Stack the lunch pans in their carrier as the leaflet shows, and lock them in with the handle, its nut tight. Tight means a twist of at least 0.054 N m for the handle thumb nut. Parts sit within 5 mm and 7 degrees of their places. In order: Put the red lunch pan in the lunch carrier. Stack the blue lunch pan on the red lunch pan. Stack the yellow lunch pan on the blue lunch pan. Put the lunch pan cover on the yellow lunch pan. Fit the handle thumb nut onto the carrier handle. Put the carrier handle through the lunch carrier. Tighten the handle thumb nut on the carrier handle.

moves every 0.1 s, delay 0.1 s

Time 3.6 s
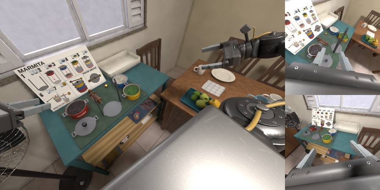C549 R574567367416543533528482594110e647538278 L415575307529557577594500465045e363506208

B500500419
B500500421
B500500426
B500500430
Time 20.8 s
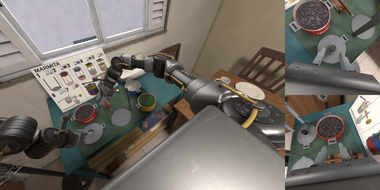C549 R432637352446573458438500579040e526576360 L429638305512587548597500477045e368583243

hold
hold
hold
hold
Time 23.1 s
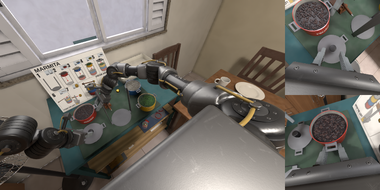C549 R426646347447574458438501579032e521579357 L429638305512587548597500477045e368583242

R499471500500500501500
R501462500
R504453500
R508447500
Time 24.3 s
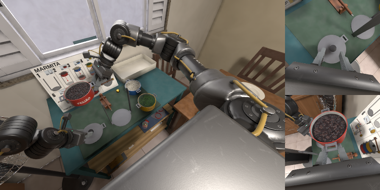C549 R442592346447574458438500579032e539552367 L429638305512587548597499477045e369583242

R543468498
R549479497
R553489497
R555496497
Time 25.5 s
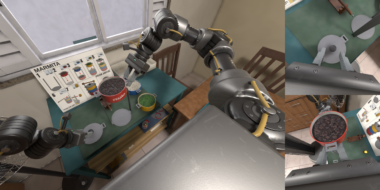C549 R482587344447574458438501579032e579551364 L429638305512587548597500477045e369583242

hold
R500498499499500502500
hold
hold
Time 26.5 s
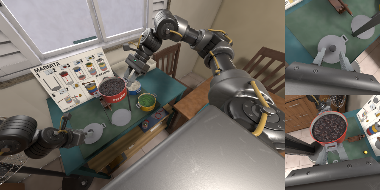C549 R482589344447573458439500579032e579553364 L429638305512587548597500477045e368583242

R500513500
R500513500499499501500
R500513500
R500513499
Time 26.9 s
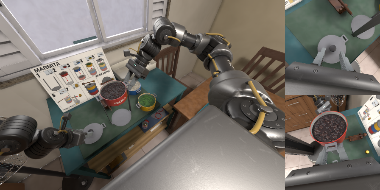C549 R482595344447573457438501578032e579556364 L429638305512587548597500477045e368583242

R500513499
R500515500
R501517500
R500520500
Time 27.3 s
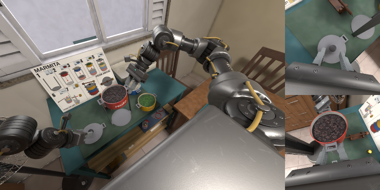C549 R482602344447573457438500578032e579559364 L429638305512587548597500477045e368583242

R500525499
R500533499
R501541499
R501546499
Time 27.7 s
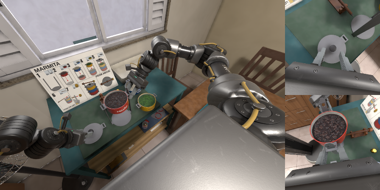C549 R482615344447573457438500578032e580566363 L429638305512587548597500477045e368583242

R500547500
R500547500
R500545499
R501536499
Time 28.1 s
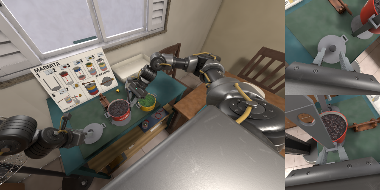C549 R482635344447573457438500578032e579576361 L429638305512587548597500477045e368583242

R501527499
R500517500
R500513499500500500513
R500506499
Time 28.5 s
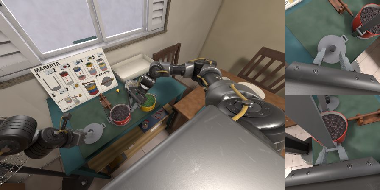C549 R482644344447574458438500578033e578580360 L429638305512587548597500477045e368583242

hold
hold
hold
hold
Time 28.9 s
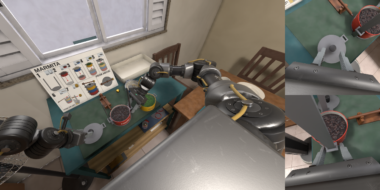C549 R482644344447573458438500578045e578580360 L429638305512587548597500477045e368583243

R505488504e505489502
R510475508500500500495
R514465513500503500500
R515466514500506500500
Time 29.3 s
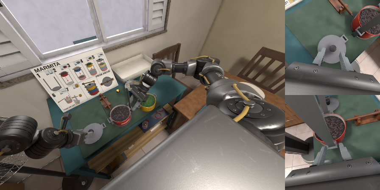C549 R485637347446573458439500579040e582575360 L429638305512587548597500477045e369583242

R513475514500512500500
R509487513499516500500
R506496511499519499500
R504499511500520499500
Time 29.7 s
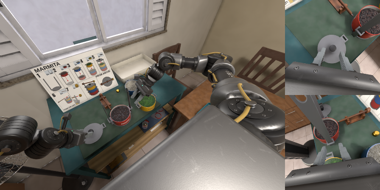C549 R489630352439573469456501590040e591571358 L429638305512587548597500477045e368583242

R504501510500520499500
R504501510500520500500
R504501511500519500500
R505501511500519500500
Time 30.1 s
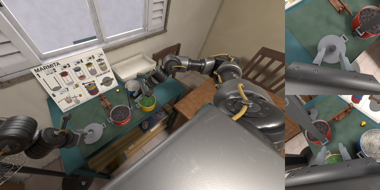C549 R491630357434574487483502598040e597572354 L429638305512587548597500477045e368583242

R505501510500520499500
R505502510500520499500
R505501511500520499500
R506501511500519499500
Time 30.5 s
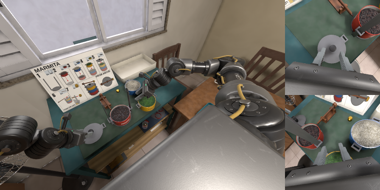C549 R493631361434575506511502599040e600572353 L429638305512587548597500477045e368583242

R506501510500519500500
R506501510500519500500
R506501510500520499500
R506501510501520499500
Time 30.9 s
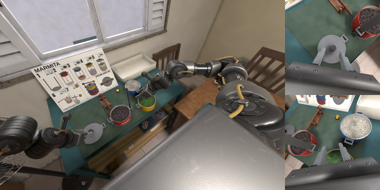C549 R495631365438575523537502593040e601573352 L429638305512587548597500477045e368583242

R506502510501520499500
R507502510500519499500
R507502510499519499500e486498508
R507503510500519499500
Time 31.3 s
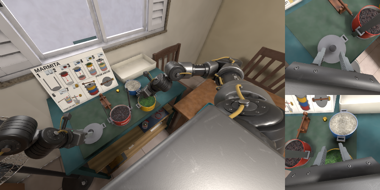C549 R498632369448576538561502580040e597573354 L429638305512587548597500477045e368583242

R504506513500519499500
R501511515500517499500
R497516516500512499500
R494518514500507499500
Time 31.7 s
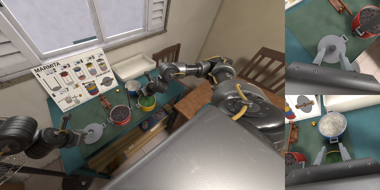C549 R499636375458577549577501564040e589576357 L429638305512587548597500477045e369583243

R495512509
hold
hold
hold
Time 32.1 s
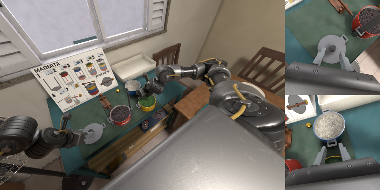C549 R498639377460577550579501562040e587578357 L429638305512587548597500477045e368583242

hold
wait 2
R497505503501500500500
R495511507
R494513508
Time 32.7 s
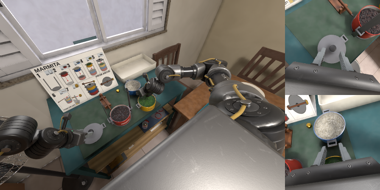C549 R497640378460576550578500562040e587579357 L429638305512587548597500477045e368583243

R495511508
R495509507
R496508505
R497505503
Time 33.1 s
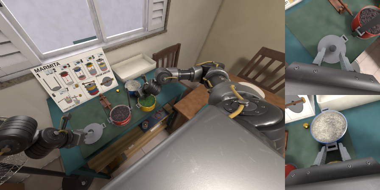C549 R495645381460576551579500562040e586582356 L429638305512587548597500477045e368583242

R499502501
hold
R500500500500500500460
hold
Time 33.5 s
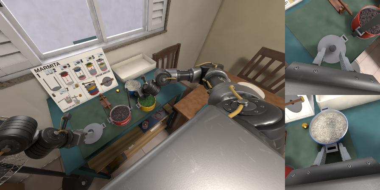C549 R494646382460576551579500562040e586582356 L429638305512587548597500477045e368583242

hold
hold
hold
hold
R500493500500499500500
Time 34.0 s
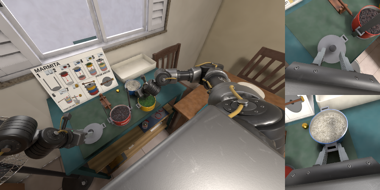C549 R494646382460576551579500562032e586582356 L429638305512587548597500477045e368583242

R500486501500497500500
R502480504501493500500
R504478505502489501500
R506476506501485501500
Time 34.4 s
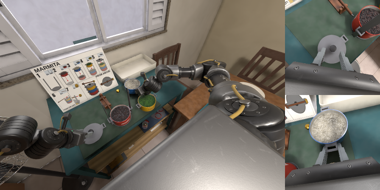C549 R495640383456577546572500569032e589578356 L429638305512587548597500477045e369583242

R507474507501483501500
R506472507501482501500
R504471505501482501500
R502468501501482501500
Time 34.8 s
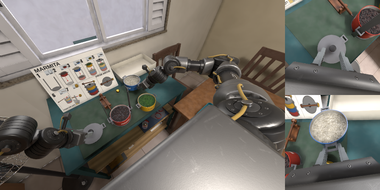C549 R497630385446577533552500585032e596570355 L429638305512587548597500477045e368583242

R501467498501481501500
R498464495501481502500
R496464494501482502500
R495464492501482501500
